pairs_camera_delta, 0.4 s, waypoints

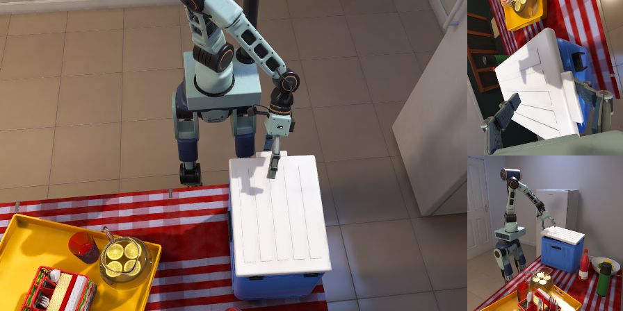R 109 34 1423, -15 90 40, -6 -42 91, 121. Camera 1602, 2 -50 -86

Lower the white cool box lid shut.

position x=+0 y=+15 z=+30 grip=-1
